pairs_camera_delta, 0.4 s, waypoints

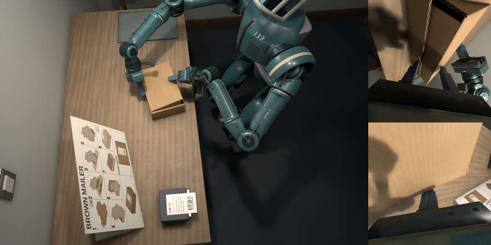R -191 -136 1339, 20 78 59, 31 53 -79, 0. L -38 -194 1319, -68 -2 73, -73 -7 -68, 52. Base. Camera 2083, 0 -41 -91

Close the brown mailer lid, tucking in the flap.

R: position x=+0 y=+0 z=+0 grip=+2 | L: position x=+10 y=+3 z=+14 rotation rx=+4.8 ry=+14.5 rz=-6.4 grip=+13 | base forward=+0 left=+0 turn_left=+0.0
